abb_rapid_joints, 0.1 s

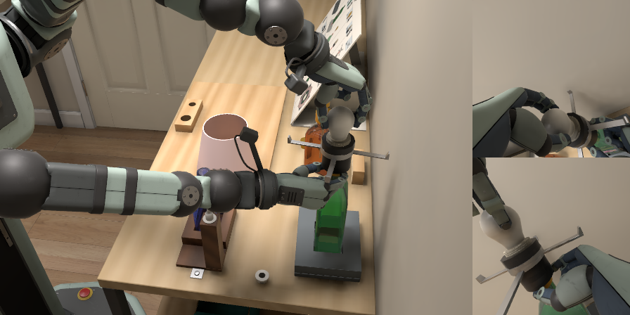R joints 90 -17 47 46 -7 24 30, 662 243 988, 25 95 -21, 97 -26 -1, 15, tips 12 20 104, 13 56 105, 6 38 53, -9 37 47. L joints 136 -6 0 69 26 -35 23, 664 249 1089, 1 0 -100, -78 -62 -1, 35, tips 12 -15 104, 21 -62 105, 5 -64 105, -8 -36 47. Torso joints 726. Base. Camera 829 -372 1545, -38 67 -64, 89 46 -5
T_ROB_R: MoveAbsJ [89.9,-16.9,47.3,45.9,-7.2,24.1,29.7], vmax, fine, tool0;
T_ROB_R: g_MoveTo 14.6;
T_ROB_R: Set_thumb [12.3,20.2,104.1];
T_ROB_R: Set_index [12.9,56.3,104.9];
T_ROB_R: Set_middle [5.5,38.5,52.6];
T_ROB_R: Set_ring [-9.2,36.6,46.7];
T_ROB_L: MoveAbsJ [136.0,-6.2,0.2,68.7,25.6,-35.3,23.2], vmax, fine, tool0;
T_ROB_L: g_MoveTo 35.0;
T_ROB_L: Set_thumb [11.5,-15.3,104.2];
T_ROB_L: Set_index [20.7,-61.9,105.4];
T_ROB_L: Set_middle [5.0,-64.0,105.3];
T_ROB_L: Set_ring [-8.2,-35.7,47.1];
Set_torso [726.2];
Set_base [0.0,0.0,0.0];

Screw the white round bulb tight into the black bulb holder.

T_ROB_R: MoveAbsJ [89.8,-16.8,47.2,45.9,-7.5,23.9,29.7], vmax, fine, tool0;
T_ROB_R: g_MoveTo 0.3;
T_ROB_R: Set_thumb [14.3,40.2,98.1];
T_ROB_R: Set_index [15.9,39.3,99.9];
T_ROB_R: Set_middle [5.5,38.5,51.6];
T_ROB_R: Set_ring [-9.2,36.6,46.2];
T_ROB_L: MoveAbsJ [136.1,-6.5,0.4,68.4,25.8,-35.8,23.3], vmax, fine, tool0;
T_ROB_L: g_MoveTo 19.8;
T_ROB_L: Set_thumb [10.6,-47.2,93.2];
T_ROB_L: Set_index [19.1,-44.8,100.5];
T_ROB_L: Set_middle [5.1,-46.7,99.3];
T_ROB_L: Set_ring [-8.2,-35.7,47.0];
